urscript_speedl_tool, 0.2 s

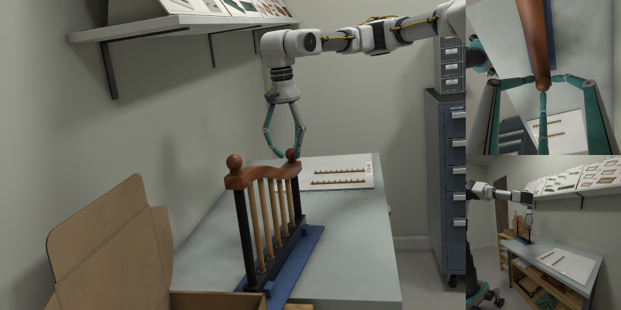R 115 320 1159, 0 100 0, -46 0 89, 39, tips 0 -26 199, 22 13 199, -23 13 200. Base. Camera 560, -4 25 97, 99 14 0

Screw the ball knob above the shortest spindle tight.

speedl(in_tool([0.000, -0.004, -0.001, 0.03, 0.03, -1.98]), a=5)
rq_move(198)
set_thumb([0.000, 0.000, 0.000])
set_index([0.000, 0.000, 0.000])
set_middle([0.000, 0.000, 0.000])
set_base([0.000, 0.000, 0.00])
